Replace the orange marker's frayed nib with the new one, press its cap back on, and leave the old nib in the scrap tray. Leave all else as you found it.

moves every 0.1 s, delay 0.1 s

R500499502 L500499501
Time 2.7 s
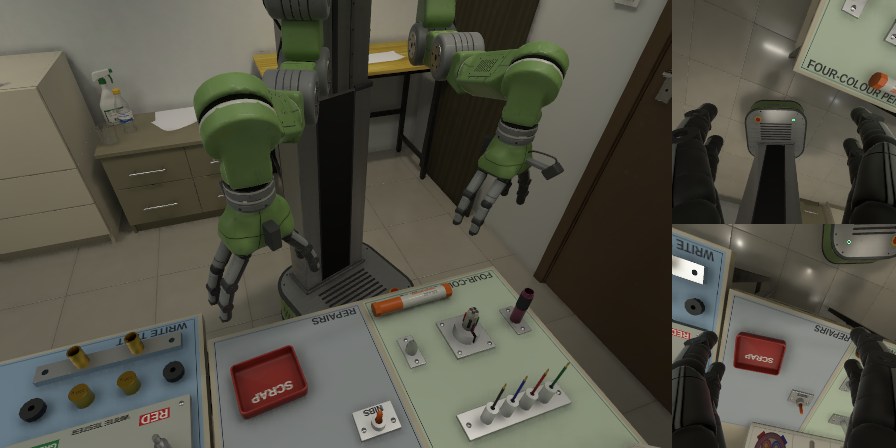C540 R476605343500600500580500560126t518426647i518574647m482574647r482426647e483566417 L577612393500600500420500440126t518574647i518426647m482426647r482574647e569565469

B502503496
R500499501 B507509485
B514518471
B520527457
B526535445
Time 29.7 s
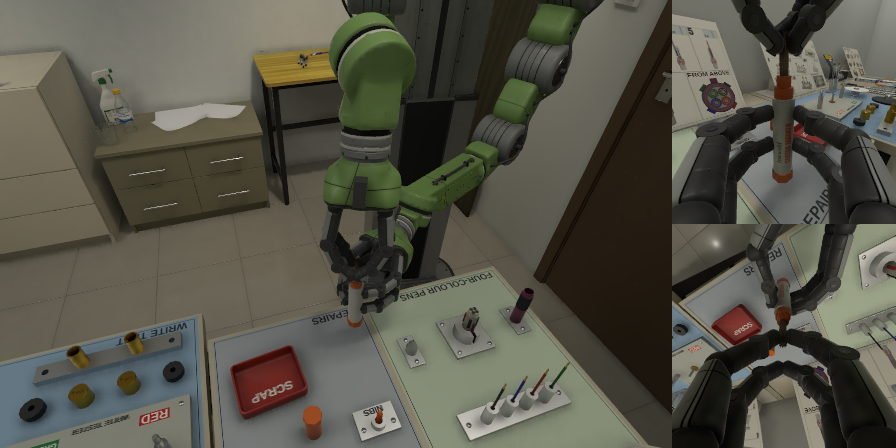C540 R509590337496596473599500484002t518491646i518508647m482504646r482493646e519570419 L510614344451500413413500549014t519514646i518484646m482484646r482515646e598605450

R481496489501500506500e497491489
R471519483501500510500e495505488
R467531480501500511500t500517492i500475487m500478488r500521489
R467533480501500511500t500520489i500470483m500474484r500525485
R467534481500500511500t500523487i500467479m500471480r500529481
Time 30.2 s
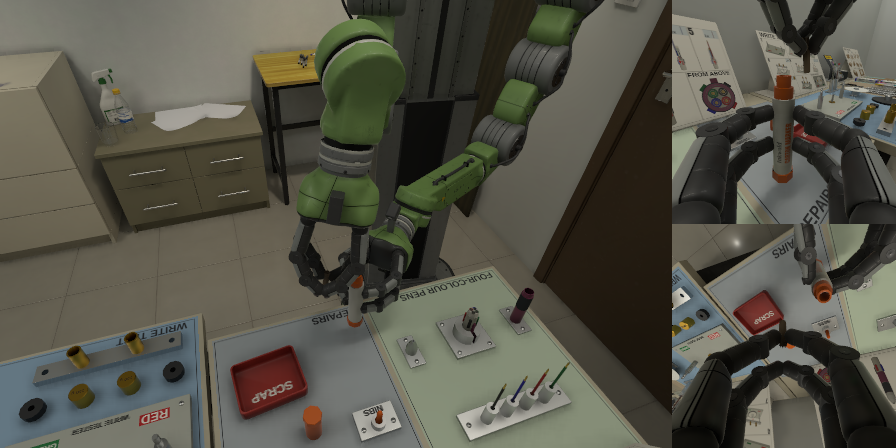C540 R495596329482595476598515485002t518491646i518508647m482504646r482493646e516571412 L510615344451500413413500549014t519514646i518484646m482484646r482515646e598606450

R468534481500500511500t500526485i500463476m500467477r500533478
R470534483500500511500t500528482i500460472m500464473r500536474
R473534485500500510500t500531480i500457468m500461469r500539470
R482532490500500507500
R490529494499500504500
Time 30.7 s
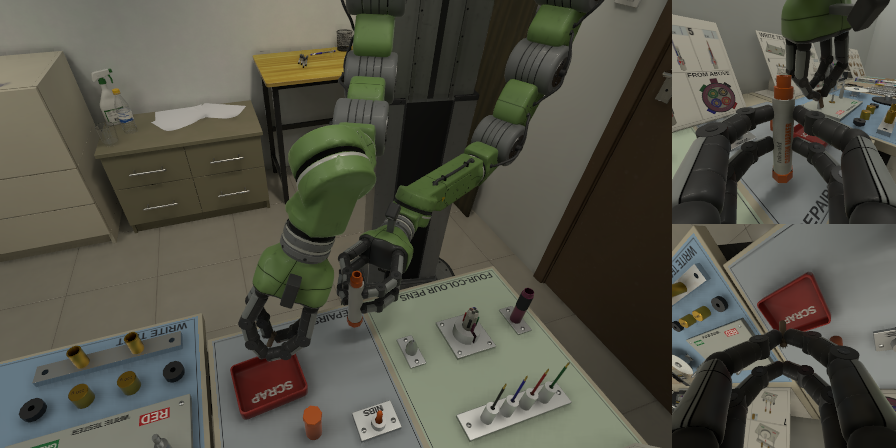C540 R478614320465591479594532485000t518492646i518508647m482503645r482494645e514577406 L510614344451500413413500549014t519514646i518484646m482484646r482515646e598606450

R496525498
R500521501
R502518502t500528483i500460471m500464473r500536474
R502516502t500522488i500467480m500471481r500529482
R501510502t500516492i500475487m500479488r500521489
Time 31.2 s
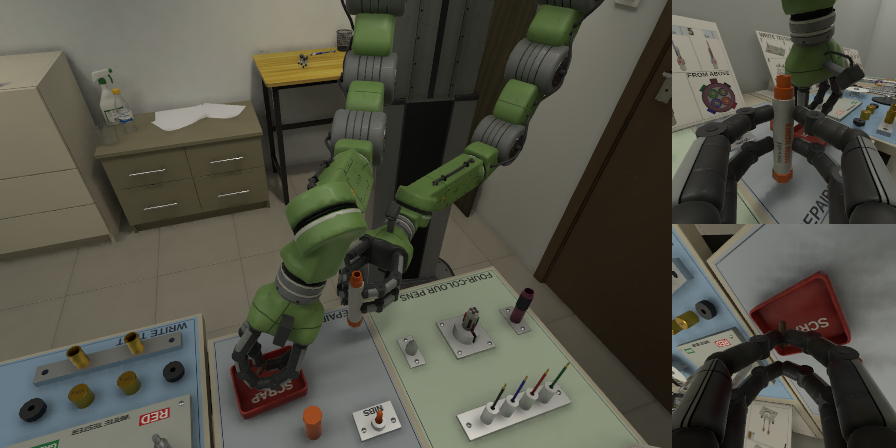C540 R476627318463590478593534485000t518492646i518508647m482503645r482493645e514582407 L510614344451500413413500549014t519514646i518484646m482484646r482515646e598606450

Rt500515493i500477489m500481490r500519490
hold
hold
R501499501t500512495i500482491m500485492r500515493
R501500501t500504499i500494498m500495498r500505498
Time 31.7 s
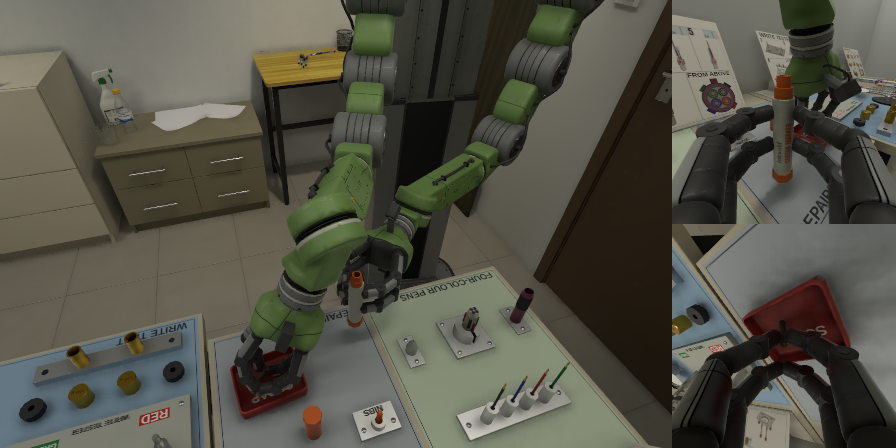C540 R476628319463590478593534485001t518491646i518508647m482503646r482493646e514583408 L510614344451500413413500549014t519514646i518484646m482484646r482515646e598606450

Rt500499500i500501500m500501500r500499500
Rm500501500r500499500
Rt500499499i500502499m500502499r500499499
Rt500498499i500502499m500502499r500498499
Rt500494500i500507500m500507500r500495500
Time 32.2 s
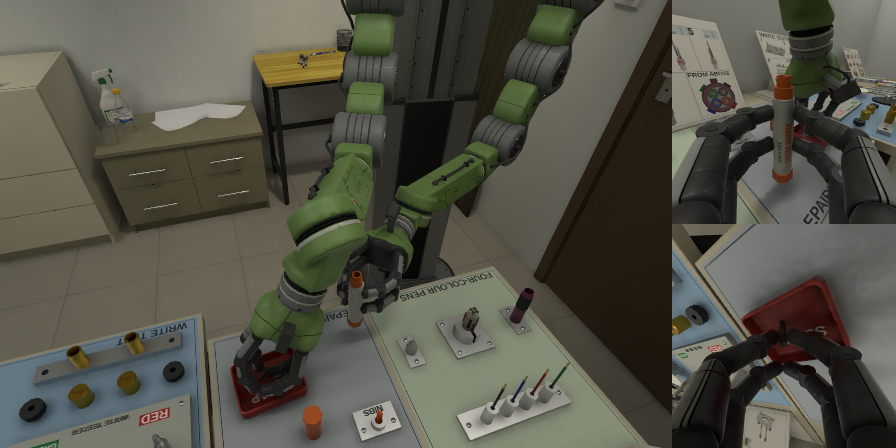C540 R476629319463590478593534485006t518489647i518511647m482506646r482491646e514583408 L510614344451500413413500549014t519514646i518484646m482484646r482515646e598606450

R501497501t500489500i500511500m500514501r500489501 Lt499472485i501543471m501542473r501460474
R501488501t500492500m500513501
R504479499500500499500i500505500
R517477494499500495500i500502499
R531479488498500490500m500502500r500498500
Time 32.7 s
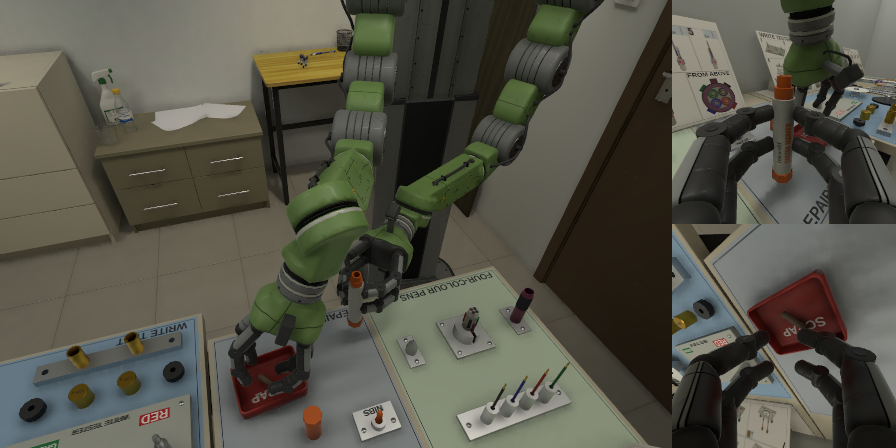C540 R477623318465591478593533485026t518479646i518521647m482519646r482480647e514581407 L510614344451500413413500549014t518514646i518484646m482484646r482515646e598606450

R540485484498499486500
R545491482498499484500
R547495481498500485500
R547496482498500486500
R546499483498500490500
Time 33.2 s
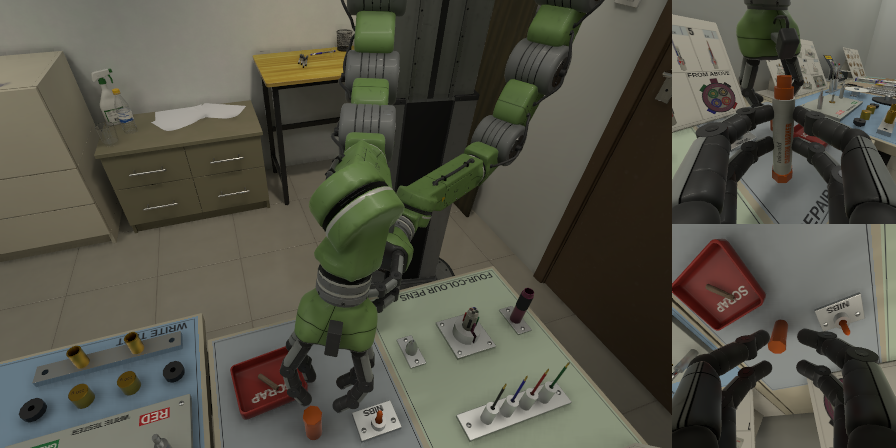C540 R501618308488596474598508484027t518479646i518521646m482521647r482479647e516575400 L510614344451500413413500549014t518514646i518484646m482484646r482515646e598606450

R541503485499500495500
R528509490
R514513496499500499500
R505510500
R501503501
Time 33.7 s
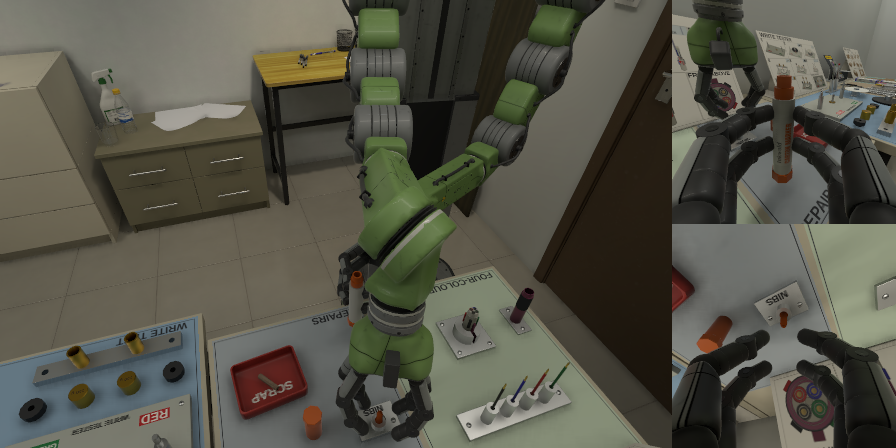C540 R516622301495596473599501484027t518479646i518521646m482521647r482479647e521573395 L510614344451500413413500549014t518514646i518484646m482484646r482515646e598606450

hold
hold
R500505501t500502500i500498500m500497500r500503500
R500510501t500504500i500496500m500495500r500505500 L501499501
R500511501t500504500r500505500
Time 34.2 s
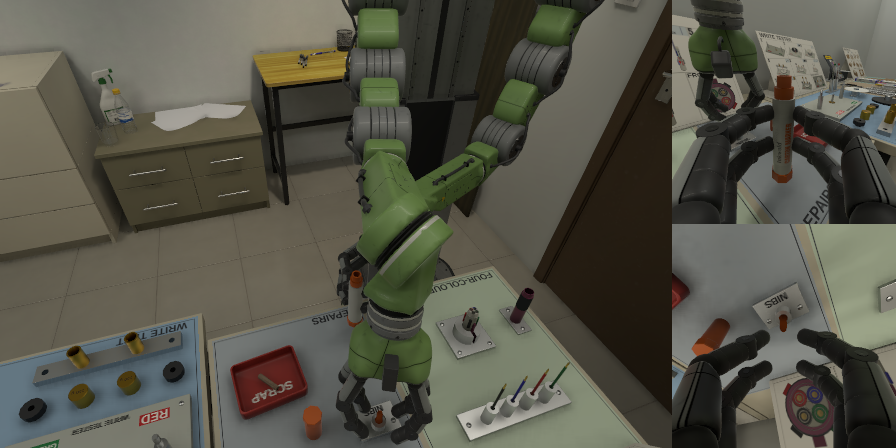C540 R515625301495596473599500484024t518481646i518520646m482519647r482481647e521574395 L510614344451500413413500549014t518514646i518484646m482484646r482515646e598606450

R501509501t500504500i500496500m500495500r500505500
Rt500504500i500496500m500495500r500505500
Rt500504500i500496500m500495500r500505500
Rt500504500i500496500m500495500r500505500
Rt500504500i500496500m500495500r500505500
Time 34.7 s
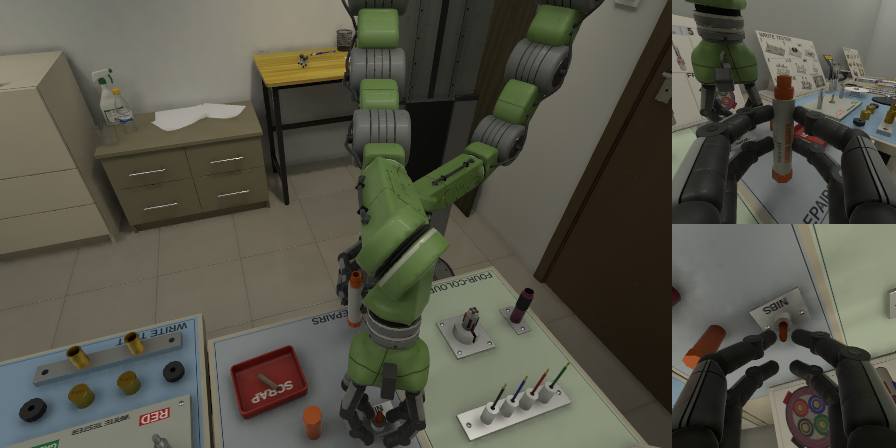C540 R516628301495596473599500484013t518486646i518515646m482512647r482487647e521575395 L510614344451500413413500549014t518514646i518484646m482484646r482515646e598606450

R500499501t500504500i500496500m500495500r500505500
Rt500504500i500496500m500495500r500506500
Rt500504500i500496500m500495500r500505500
R501497502t500505498i500492497m500492496r500509496
R501490502t500517491i500475486m500476485r500524485
